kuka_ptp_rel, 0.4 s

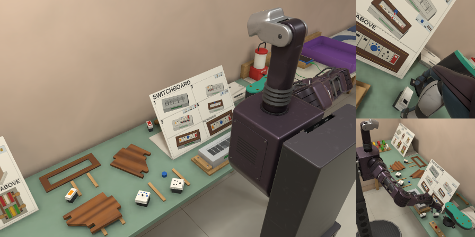R joints 43 80 -78 104 31 -39 73, 433 -404 844, 0 0 -100, 96 -29 0, 37, tips 13 5 104, 13 73 105, 5 37 62, -8 34 56, -18 33 50. Torso joints 705. Base. Camera -311 535 1713, 66 -45 -60, -58 -81 -2

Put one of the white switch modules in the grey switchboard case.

PTP_REL {A1 -2.13, A2 -2.28, A3 -0.24, A4 -3.12, A5 -3.15, A6 1.86, A7 2.28}
GRIP(11.9)
SET_thumb({thumb_x 0.0, thumb_y 11.1, thumb_z 0.1})
SET_index({index_x 0.0, index_y -11.4, index_z 0.1})
